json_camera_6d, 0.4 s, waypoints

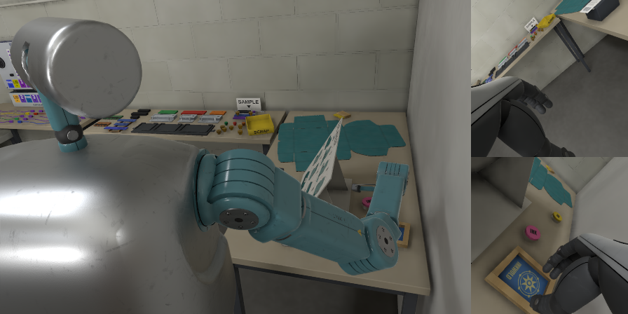R 440 166 1068, 12 87 47, 44 -47 76, 38, tips 15 20 124, 21 73 125, 4 73 125. L -418 186 1080, 12 88 47, -24 48 -84, 73, tips 15 -3 125, 21 -91 126, 4 -91 125. Base. Camera 811, -12 -87 -47
{"right": {"position": [0.440, 0.166, 1.068], "rotation": [-0.888, -0.121, 0.443, 0.444, -0.471, 0.762], "gripper": 0.038, "thumb": [0.015, 0.020, 0.124], "index": [0.021, 0.073, 0.125], "middle": [0.004, 0.073, 0.125]}, "left": {"position": [-0.418, 0.186, 1.080], "rotation": [0.962, 0.010, -0.272, -0.243, 0.482, -0.842], "gripper": 0.073, "thumb": [0.015, -0.003, 0.125], "index": [0.021, -0.091, 0.126], "middle": [0.004, -0.091, 0.125]}, "base": [0.000, 0.000, 0.000]}

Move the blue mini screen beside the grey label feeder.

{"right": {"position": [0.447, 0.223, 1.099], "rotation": [-0.888, -0.121, 0.443, 0.444, -0.471, 0.762], "gripper": 0.038, "thumb": [0.015, 0.020, 0.124], "index": [0.021, 0.073, 0.125], "middle": [0.004, 0.073, 0.125]}, "left": {"position": [-0.410, 0.243, 1.111], "rotation": [0.962, 0.010, -0.272, -0.243, 0.487, -0.839], "gripper": 0.074, "thumb": [0.015, -0.003, 0.125], "index": [0.021, -0.091, 0.126], "middle": [0.004, -0.091, 0.125]}, "base": [0.000, 0.000, 0.000]}
